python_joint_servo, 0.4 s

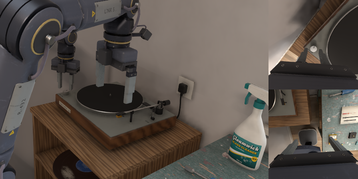R joints -16 11 7 86 -20 91 24, 412 -170 317, 0 0 -100, 0 -100 0, 110. L joints 0 40 -18 72 -9 65 26, 560 340 105, 0 0 -100, 59 -81 0, 40. Torso joints 517. Camera -50 -737 633, 63 67 -39, 75 -65 10
right.servo_j([-0.280, 0.200, 0.122, 1.496, -0.345, 1.589, 0.420])
right.gripper.move(0.110)
left.servo_j([-0.002, 0.701, -0.317, 1.251, -0.153, 1.132, 0.455])
left.gripper.move(0.040)
torso.move(0.517)

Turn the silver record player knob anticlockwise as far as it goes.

left.servo_j([-0.069, 0.512, -0.336, 1.341, -0.190, 1.234, 0.466])
left.gripper.move(0.080)
